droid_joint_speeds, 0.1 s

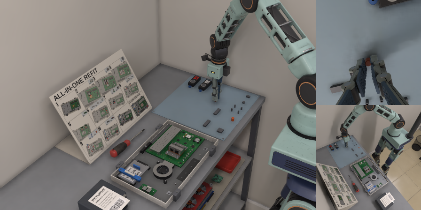R joints 24 53 -7 93 10 34 -36, 494 -262 32, 0 -1 -100, 0 -100 1, 10. Torso joints 442. Base. Camera -136 1072 1077, 47 -65 -60, -83 -56 -3

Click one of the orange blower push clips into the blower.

[-0.04, -0.21, -0.03, 0.10, -0.02, 0.11, 0.03, 1.00, 0.001, 0.000, 0.000, 0.00]
